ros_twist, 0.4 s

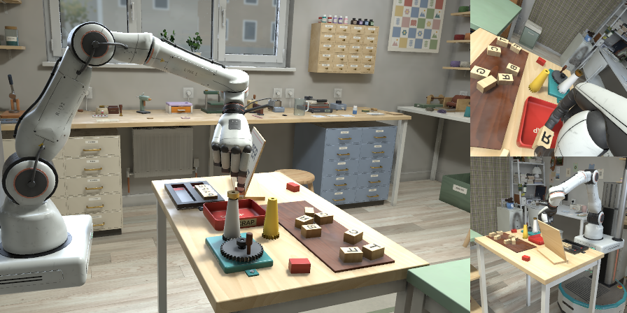R 601 5 87, 4 5 -100, -27 -96 -6, 20, tips 22 38 176, 21 95 177, 9 63 89, -15 60 80, -31 59 72. Camera 283 -1052 435, 26 93 -24, 96 -26 3

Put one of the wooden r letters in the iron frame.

twist: {linear: {x: -0.108, y: 0.172, z: 0.001}, angular: {x: 0.05, y: -0.06, z: -1.22}}
gripper: {position: 0.005}
thumb: {thumb_x: 0.000, thumb_y: 0.000, thumb_z: 0.000}
index: {index_x: 0.000, index_y: 0.000, index_z: 0.000}
middle: {middle_x: 0.000, middle_y: 0.000, middle_z: 0.000}
ring: {ring_x: 0.000, ring_y: 0.000, ring_z: 0.000}
little: {little_x: 0.000, little_y: 0.000, little_z: 0.000}
